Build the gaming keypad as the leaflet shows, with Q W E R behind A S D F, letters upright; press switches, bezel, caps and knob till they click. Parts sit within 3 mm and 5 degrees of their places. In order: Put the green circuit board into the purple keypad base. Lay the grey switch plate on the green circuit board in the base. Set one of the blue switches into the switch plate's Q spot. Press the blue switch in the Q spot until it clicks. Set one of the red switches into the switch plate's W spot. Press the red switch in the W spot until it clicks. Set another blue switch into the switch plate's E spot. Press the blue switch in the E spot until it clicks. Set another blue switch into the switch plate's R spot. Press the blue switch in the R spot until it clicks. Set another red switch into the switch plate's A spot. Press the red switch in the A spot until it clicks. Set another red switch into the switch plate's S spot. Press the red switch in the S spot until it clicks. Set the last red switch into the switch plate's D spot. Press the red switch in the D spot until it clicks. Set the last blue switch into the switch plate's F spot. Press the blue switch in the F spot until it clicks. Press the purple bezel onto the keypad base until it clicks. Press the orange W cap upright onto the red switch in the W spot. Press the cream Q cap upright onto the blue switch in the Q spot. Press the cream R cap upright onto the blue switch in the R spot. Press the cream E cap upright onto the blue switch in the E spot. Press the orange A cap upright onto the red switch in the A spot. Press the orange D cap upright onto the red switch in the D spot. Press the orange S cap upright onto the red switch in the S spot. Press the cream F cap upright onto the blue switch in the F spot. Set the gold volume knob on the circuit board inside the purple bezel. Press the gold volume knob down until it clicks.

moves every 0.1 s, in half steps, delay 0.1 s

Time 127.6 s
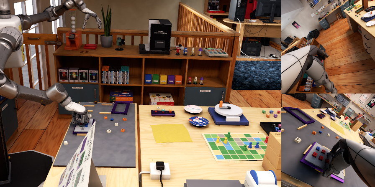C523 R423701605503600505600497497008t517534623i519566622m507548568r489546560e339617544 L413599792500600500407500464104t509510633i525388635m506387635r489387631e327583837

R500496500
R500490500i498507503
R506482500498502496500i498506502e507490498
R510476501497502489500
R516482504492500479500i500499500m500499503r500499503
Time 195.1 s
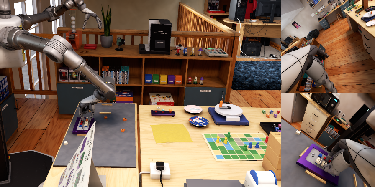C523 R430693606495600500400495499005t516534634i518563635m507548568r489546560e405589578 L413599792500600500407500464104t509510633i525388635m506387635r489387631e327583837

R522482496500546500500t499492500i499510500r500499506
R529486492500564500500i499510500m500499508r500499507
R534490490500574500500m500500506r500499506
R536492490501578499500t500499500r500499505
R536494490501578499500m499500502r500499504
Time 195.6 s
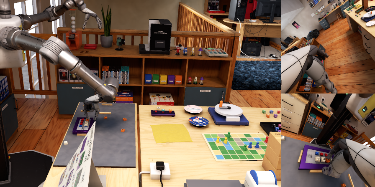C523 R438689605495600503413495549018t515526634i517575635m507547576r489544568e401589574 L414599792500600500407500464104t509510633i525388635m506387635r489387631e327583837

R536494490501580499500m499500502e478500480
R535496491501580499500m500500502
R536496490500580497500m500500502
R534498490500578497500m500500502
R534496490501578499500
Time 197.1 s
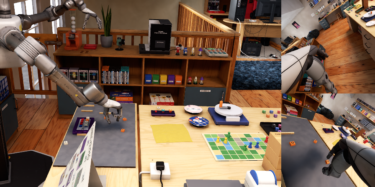C523 R469689598504600504586494550019t515526634i517575635m507547580r489544571e381587558 L414599792500600500407500464104t509510633i525388635m506387635r489387631e327583837

R537506493497580497500
R535510494499576499500
R532512497499570499500
R523514499497552497500
R513514498496532499500
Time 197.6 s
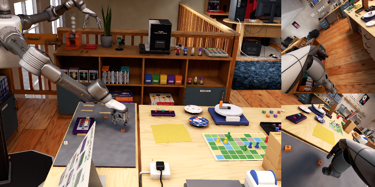C523 R479692595506600500598495479019t515526634i517575635m507547580r489544571e384599559 L414599792500600500407500464104t509510633i525388635m506387635r489387631e327583837

R504508498497516500500
hold
R497498503499500499500
hold
hold
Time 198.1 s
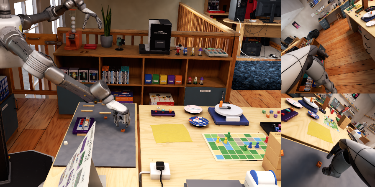C523 R481694595506600498595494469019t515526634i517575635m507547580r489544571e386603562 L413598792500600500407500464104t509510633i525388635m506387635r489387631e327583837

R500516511t501502500i500498500e512514511
R504532520500498497500t501505500i500495500
R504534517t501505500
R499526507t501505500i500495500
R497512503t501504500i500495500
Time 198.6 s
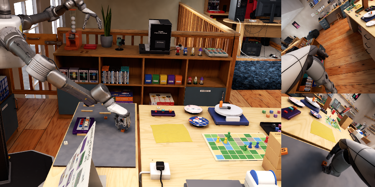C523 R482701597507600498595493470012t515531634i517571636m507547580r489544571e388607564 L414599792500600500407500464104t509510633i525388635m506387635r489387631e327583837

R497502500t501504500i500495500
Rt501504500i500494500
Rt500504500i500494500
Rt501504500i501494500
Rt500502499i500497499
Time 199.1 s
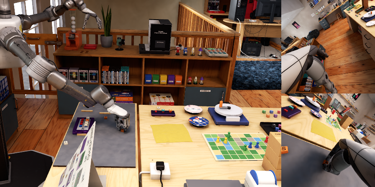C523 R482702598507600498595493470004t516535635i517564636m507547580r489544571e388609564 L413599792500600500407500464104t509510633i525388635m506387635r489387631e327583837

Rt500506498i501494497m500500499r500500499
Rt501510497i502490496m500500496r500500497
R497494500t501512496i502489496
R497482500t501512497r500500497
R494468503500496500500t501511497m500500497r500500497
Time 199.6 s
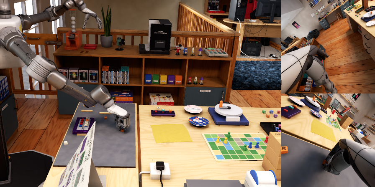C523 R481701597507600498595493470002t516537634i518563635m507547576r489544568e388609564 L414599792500600500407500464104t509510633i525388635m506387635r489387631e327583837

R478456509500480500500t501511497m500500497r500500497
R457452515500462500500t501511497m500500497r500500497
R439458520500448500500t501511497m500500497r500501497
R430468523501438501500
R427478526501434501500t501511497m500500497r500501497
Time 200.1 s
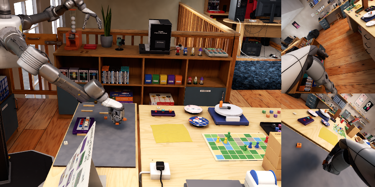C523 R472691601507600499600493499002t516537634i517563635m507547572r489544564e382598558 L413598792500600500407500464104t509510633i525388635m506387635r489387631e327583837

R426484527501432501500
R426488527501432501500t501511497m500500497r500501498
R425490526501432501500
R425492526503432503500
R425496523502432504500t501511496m500501499r500501499
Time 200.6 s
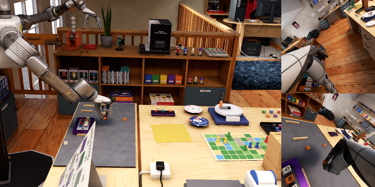C523 R454688608506600503582493557002t516537634i517563635m507547569r489546561e373587553 L414599792500600500407500464104t509510633i525388635m506387635r489387631e327583837

R423498524500432503500
R423500524501430501500
R423504524501432501500
R426504524500432503500
R432508524500436503500
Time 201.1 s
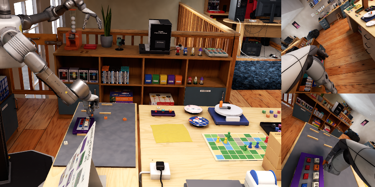C523 R434688615504600505533494594003t516537634i517563635m507548568r489547560e372582553 L414599792500600500407500464104t509510633i525388635m506387635r489387631e327583837

R439514520500444503500
R457520515500464503500
R479520508500482503500
R492514503e509522502
Re504514501
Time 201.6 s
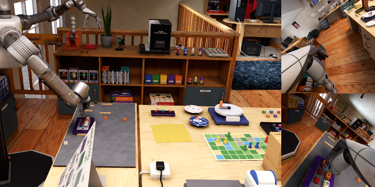C523 R424692618500600506499494600003t516537634i517563635m507548568r489547560e375586554 L414599792500600500407500464104t509510633i525388635m506387635r489387631e327583837

hold
hold
hold
hold
R496500499500498500500
R496502499
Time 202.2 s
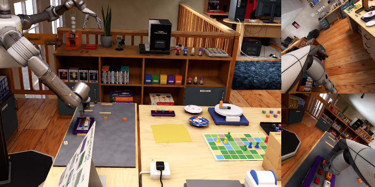C523 R424693619500600506499494600003t516537634i517563635m507548568r489547560e375587554 L414599792500600500407500464104t509510633i525388635m506387635r489387631e327583837

R496502499
R497502500499500499500
R497504503
R497504503
R497504500
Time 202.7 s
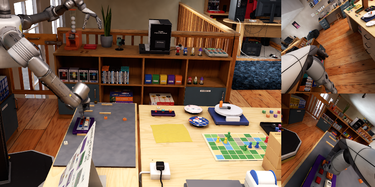C523 R423694619500600505498495600003t516537634i517563635m507548568r489547560e375588554 L413599792500600500407500464104t509510633i525388635m506387635r489387631e327583837

R497504500
hold
hold
hold
R497504500
R497508500
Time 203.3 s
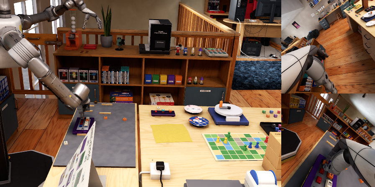C523 R423695618500600505498495600003t516537634i517563635m507548568r489547560e375589554 L413599792500600500407500464104t509510633i525388635m506387635r489387631e327583837

R497512500
R497516500
R497516500
R497516500
Rt501511498
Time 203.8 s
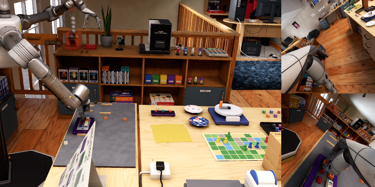C523 R423696619501600505498495600003t516536634i517563635m507548568r489547560e376590554 L413598792500600500407500464104t509510633i525388635m506387635r489387631e327583837

Rt501511497
R497508497
R497500497
R497496500
R497492500t501511498
Rt501511497
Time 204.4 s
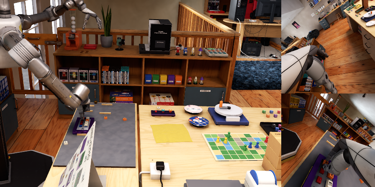C523 R423696619500600505498495600003t516536634i517562635m507548568r489547560e376589554 L414599792500600500407500464104t509510633i525388635m506387635r489387631e327583837

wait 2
Rt501511497i502489497
R497496500t500508498i501492498
Rt500503499i500497499
R497494500t500499500i500500499
Ri500501500
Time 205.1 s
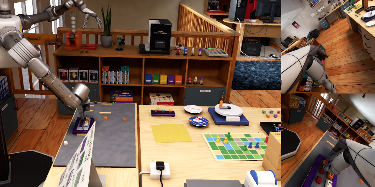C523 R423695618500600505498495600004t516536634i517563635m507548568r489547560e375589554 L414598792500600500407500464104t509510633i525388635m506387635r489387631e327583837

R499492501t500499500i500501500
R499482501t500499500i500501500
R504474504t499497500i499503500m500500501r500500501
R530472517500498500500t499494500i499508500m500501504r500498505
R561476531503494500500t499493500i499510500m500499504r500497507
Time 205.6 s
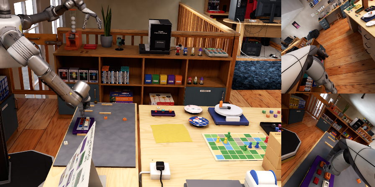C523 R425691619500600505498495600008t516533634i517566635m507548569r489546561e375586554 L413598792500600500407500464104t509510633i525388635m506387635r489387631e327583837

R590486544503494500500t499494500m500499508r500497507
R605496551501494501500m500499505r500499506
R608506554500492500500m500501504r500500504
R597514548500494500500m500500502
R565520536500496497500m500500502
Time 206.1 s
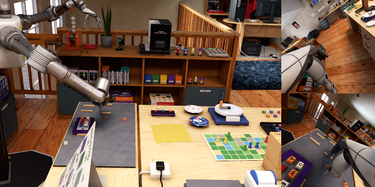C523 R447690630499600507492493599019t515527634i516575635m507548576r489543570e390598564 L414599792500600500407500464104t509510633i525388635m506387635r489387631e327583837

R533520520500498497500m500500502r500500501
R512514508m500500502
hold
Rm499500502
R497498500
